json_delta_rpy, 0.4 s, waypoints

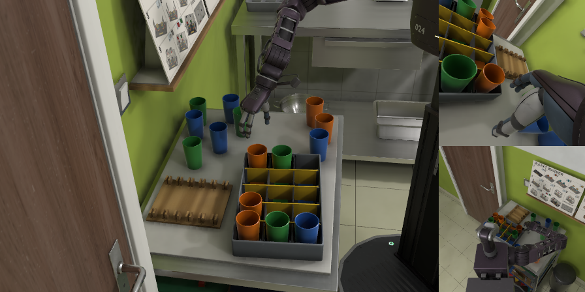R 495 -217 127, 1 0 -100, 95 30 1, 73, tips 13 -3 105, 20 82 105, 5 83 105, -8 34 56, -18 33 50. Base. Camera 1060 858 934, -31 -75 -58, -90 43 -7

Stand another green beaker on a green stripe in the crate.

{"arm": {"position": {"x": -28.8, "y": -145.8, "z": -6.8}, "rotation": {"roll": -0.2, "pitch": 0.2, "yaw": -3.3}, "grip": 0.92, "thumb": {"thumb_x": 0.0, "thumb_y": -0.5, "thumb_z": 0.0}, "index": {"index_x": 0.0, "index_y": 0.2, "index_z": 0.0}, "middle": {"middle_x": 0.0, "middle_y": 0.2, "middle_z": 0.0}, "ring": {"ring_x": 0.0, "ring_y": 0.1, "ring_z": 0.2}, "little": {"little_x": 0.2, "little_y": -0.1, "little_z": 0.0}}}
